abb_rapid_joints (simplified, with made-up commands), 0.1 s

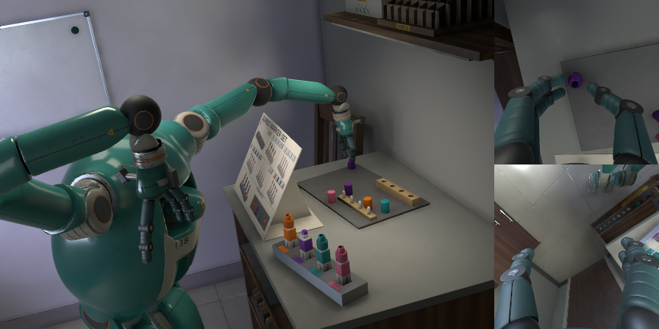R joints 30 125 19 119 135 -96 -47, 307 -315 346, 0 0 -100, 0 100 0, 126, tips 0 -75 146, 12 74 147, -12 74 147. L joints 70 95 -87 45 -56 64 -97, 399 761 63, 11 8 -99, 52 -85 -1, 33, tips 0 25 145, 12 -26 146, -12 -25 146. Torso joints 441. Base. Camera 861 -1082 832, -40 84 -37, 92 37 -14
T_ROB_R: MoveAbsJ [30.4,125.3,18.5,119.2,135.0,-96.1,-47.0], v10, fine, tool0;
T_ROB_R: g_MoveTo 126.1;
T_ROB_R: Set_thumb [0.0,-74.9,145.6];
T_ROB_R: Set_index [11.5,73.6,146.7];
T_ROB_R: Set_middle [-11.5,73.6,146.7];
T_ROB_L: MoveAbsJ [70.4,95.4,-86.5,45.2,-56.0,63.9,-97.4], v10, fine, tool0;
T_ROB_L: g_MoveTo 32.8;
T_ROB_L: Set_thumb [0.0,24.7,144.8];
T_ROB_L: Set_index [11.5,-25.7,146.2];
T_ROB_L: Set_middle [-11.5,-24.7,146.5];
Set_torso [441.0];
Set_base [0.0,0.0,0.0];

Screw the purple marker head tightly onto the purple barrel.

T_ROB_L: MoveAbsJ [68.1,93.7,-86.4,44.3,-54.5,61.8,-98.0], v150, fine, tool0;
T_ROB_L: g_MoveTo 16.4;
T_ROB_L: Set_thumb [0.0,11.7,140.8];
T_ROB_L: Set_index [11.5,-14.7,143.2];
T_ROB_L: Set_middle [-11.5,-13.7,143.5];
Set_base [0.0,0.1,0.0];
